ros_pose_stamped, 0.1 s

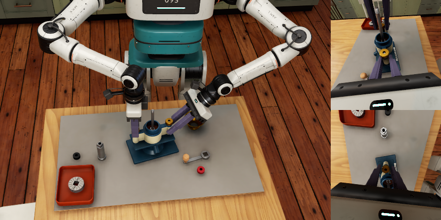R 463 -132 149, 1 0 -100, -100 1 -1, 37. L 425 -7 105, 22 -72 -66, -96 -29 0, 22. Base. Camera 1342 -95 1254, -66 5 -75, 4 100 3
right_pose: {position: {x: 0.4634, y: -0.1318, z: 0.1486}, orientation: {x: -0.702, y: 0.712, z: -0.002, w: 0.002}}
right_gripper: {position: 0.0369}
left_pose: {position: {x: 0.4246, y: -0.0069, z: 0.1047}, orientation: {x: 0.733, y: -0.542, z: 0.330, w: 0.245}}
left_gripper: {position: 0.0225}
base: {forward: 0.0000, left: 0.0000, turn_left: 0.000}

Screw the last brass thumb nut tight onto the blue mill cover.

right_pose: {position: {x: 0.4641, y: -0.1319, z: 0.1494}, orientation: {x: -0.846, y: 0.532, z: 0.000, w: -0.004}}
left_pose: {position: {x: 0.4251, y: -0.0067, z: 0.1049}, orientation: {x: 0.734, y: -0.539, z: 0.331, w: 0.246}}
left_gripper: {position: 0.0000}
base: {forward: 0.0001, left: 0.0000, turn_left: 0.000}
